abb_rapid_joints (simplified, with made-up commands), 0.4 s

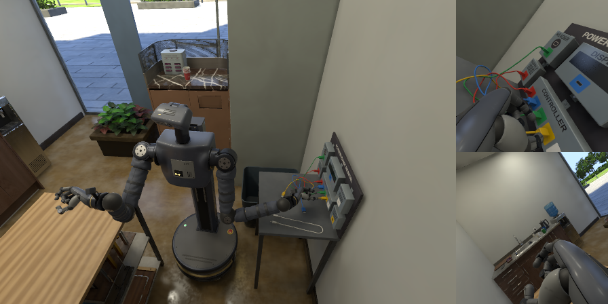R joints 50 8 -19 111 -85 -109 96, 506 -375 449, 63 -76 -16, -73 -65 23, 17, tips 17 24 106, 17 69 107, 6 43 74, -10 41 66, -21 39 60. L joints 22 0 97 110 -71 -38 130, 5 724 112, -7 98 -21, 100 8 2, 11, tips 15 -28 124, 15 -66 125, 6 -42 72, -10 -40 66, -21 -38 58. Torso joints 677. Base. Camera 932 412 1142, -76 -16 -63, -18 98 -3
T_ROB_R: MoveAbsJ [49.5,8.2,-18.6,110.8,-85.4,-108.6,96.1], v10, fine, tool0;
T_ROB_R: g_MoveTo 17.1;
T_ROB_R: Set_thumb [17.2,24.2,106.1];
T_ROB_R: Set_index [17.0,69.3,107.4];
T_ROB_R: Set_middle [6.0,43.5,74.2];
T_ROB_R: Set_ring [-9.6,40.5,65.9];
T_ROB_R: Set_little [-21.0,38.9,59.7];
T_ROB_L: MoveAbsJ [21.5,-0.1,96.7,110.4,-70.6,-38.4,130.3], v10, fine, tool0;
T_ROB_L: g_MoveTo 11.2;
T_ROB_L: Set_thumb [14.7,-27.8,124.0];
T_ROB_L: Set_index [15.3,-66.0,125.3];
T_ROB_L: Set_middle [6.3,-42.1,72.5];
T_ROB_L: Set_ring [-9.6,-40.3,65.9];
T_ROB_L: Set_little [-20.9,-38.5,58.4];
Set_torso [677.3];
Set_base [0.0,0.0,0.0];

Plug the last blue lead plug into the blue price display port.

T_ROB_R: MoveAbsJ [49.5,8.2,-18.6,111.0,-85.4,-108.6,96.0], v10, fine, tool0;
T_ROB_R: g_MoveTo 17.3;
T_ROB_R: Set_thumb [16.6,25.0,105.6];
T_ROB_R: Set_index [16.4,69.7,107.4];
T_ROB_R: Set_middle [6.0,43.5,74.1];
T_ROB_R: Set_ring [-9.6,40.6,65.7];
T_ROB_R: Set_little [-20.8,38.9,59.8];
T_ROB_L: MoveAbsJ [18.8,-1.5,96.8,113.6,-60.3,-38.8,121.8], v40, fine, tool0;
T_ROB_L: g_MoveTo 25.0;
T_ROB_L: Set_thumb [14.7,-17.9,124.0];
T_ROB_L: Set_index [14.3,-76.1,125.3];
T_ROB_L: Set_middle [5.8,-42.7,73.2];
T_ROB_L: Set_ring [-9.6,-39.9,66.4];
T_ROB_L: Set_little [-20.9,-39.5,59.6];
